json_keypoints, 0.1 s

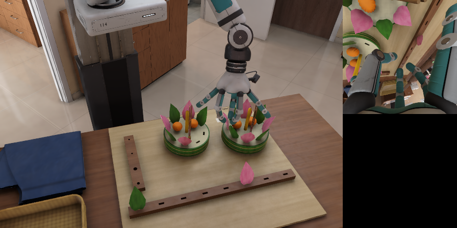R 666 184 194, 29 -22 -93, 62 -70 36, 31, tips 0 -23 147, 113 -37 129, 14 19 147, -14 19 146, -111 -36 131. Base. Camera 1191 -288 818, -67 34 -67, 46 89 -1
{"arm": {"points": [630.3, 209.5, 306.2, 649.8, 201.7, 185.3, 681.5, 165.7, 203.7], "thumb": [0.0, -23.4, 146.7], "index": [112.9, -37.0, 128.9], "middle": [13.9, 19.1, 146.5], "ring": [-14.0, 19.5, 146.3], "little": [-110.9, -36.1, 131.0]}, "base": [0.0, 0.0, 0.000]}

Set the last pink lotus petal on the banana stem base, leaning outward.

{"arm": {"points": [656.4, 205.1, 296.9, 677.5, 202.2, 176.1, 714.4, 171.4, 194.2], "thumb": [0.0, -23.5, 146.8], "index": [113.1, -37.1, 128.7], "middle": [14.4, 19.4, 146.5], "ring": [-14.2, 19.5, 146.3], "little": [-113.0, -37.3, 128.9]}, "base": [-0.1, 0.0, 0.000]}
